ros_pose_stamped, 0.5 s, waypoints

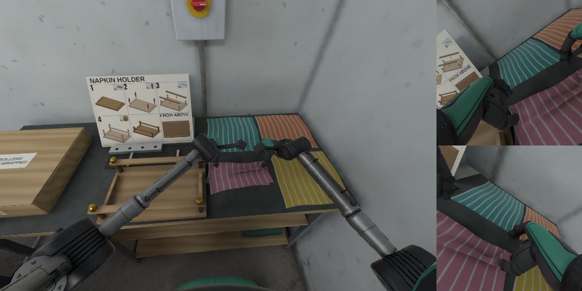R 541 -216 37, 6 13 -99, 100 0 6, 46, tips 15 16 124, 24 77 126, 6 77 125, -10 40 66, -21 39 60. L 534 -29 64, 6 -11 -99, -100 0 -6, 45, tips 15 -17 124, 23 -77 125, 7 -77 125, -10 -40 66, -22 -39 59. Base. Head -4 44. Camera 100 -6 593, 69 -5 -73, -7 -100 0
right_pose: {position: {x: 0.5409, y: -0.2156, z: 0.0375}, orientation: {x: -0.706, y: -0.705, z: -0.066, w: 0.025}}
right_gripper: {position: 0.0458}
right_thumb: {thumb_x: 0.0150, thumb_y: 0.0162, thumb_z: 0.1240}
right_index: {index_x: 0.0237, index_y: 0.0766, index_z: 0.1256}
right_middle: {middle_x: 0.0063, middle_y: 0.0775, middle_z: 0.1251}
right_ring: {ring_x: -0.0099, ring_y: 0.0401, ring_z: 0.0657}
right_little: {little_x: -0.0212, little_y: 0.0393, little_z: 0.0598}
left_pose: {position: {x: 0.5337, y: -0.0286, z: 0.0640}, orientation: {x: 0.706, y: -0.706, z: 0.059, w: 0.016}}
left_gripper: {position: 0.0449}
left_thumb: {thumb_x: 0.0148, thumb_y: -0.0170, thumb_z: 0.1242}
left_index: {index_x: 0.0234, index_y: -0.0769, index_z: 0.1251}
left_middle: {middle_x: 0.0065, middle_y: -0.0768, middle_z: 0.1254}
left_ring: {ring_x: -0.0100, ring_y: -0.0403, ring_z: 0.0660}
left_little: {little_x: -0.0217, little_y: -0.0387, little_z: 0.0595}
base: {forward: 0.0000, left: 0.0000, turn_left: 0.000}
head: {pan: -0.070, tilt: 0.768}

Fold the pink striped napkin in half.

right_pose: {position: {x: 0.5183, y: -0.2195, z: 0.0647}, orientation: {x: -0.707, y: -0.704, z: -0.061, w: 0.031}}
right_gripper: {position: 0.0459}
right_thumb: {thumb_x: 0.0149, thumb_y: 0.0164, thumb_z: 0.1240}
right_index: {index_x: 0.0237, index_y: 0.0765, index_z: 0.1256}
right_ring: {ring_x: -0.0100, ring_y: 0.0407, ring_z: 0.0649}
right_little: {little_x: -0.0210, little_y: 0.0395, little_z: 0.0601}
left_pose: {position: {x: 0.4937, y: -0.0270, z: 0.0748}, orientation: {x: 0.704, y: -0.708, z: 0.048, w: 0.027}}
left_gripper: {position: 0.0447}
left_thumb: {thumb_x: 0.0146, thumb_y: -0.0164, thumb_z: 0.1248}
left_index: {index_x: 0.0240, index_y: -0.0767, index_z: 0.1249}
left_middle: {middle_x: 0.0064, middle_y: -0.0767, middle_z: 0.1247}
left_ring: {ring_x: -0.0100, ring_y: -0.0403, ring_z: 0.0661}
left_little: {little_x: -0.0213, little_y: -0.0388, little_z: 0.0589}
base: {forward: 0.0000, left: -0.0002, turn_left: 0.000}
